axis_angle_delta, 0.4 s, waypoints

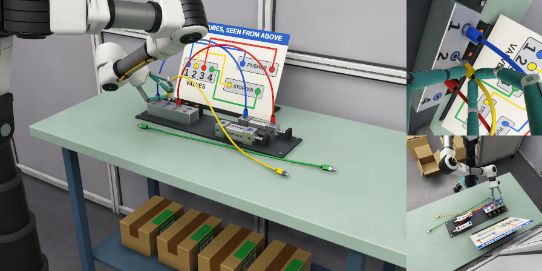R 649 -128 104, 77 -20 -61, 59 -14 79, 11, tips 0 -20 199, 8 2 199, -8 2 199. Base. Camera -763 -1052 759, 78 44 -44, 48 -88 -3

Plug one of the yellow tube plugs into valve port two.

position: 0.1 0.3 -0.8; rotation: 0.29 0.96 0.00 2.3; gripper: 0.7; thumb: 0.0 0.0 0.0; index: -1.3 -0.2 -0.4; middle: 1.3 -0.2 -0.4
base: 0.0 0.1 0.0
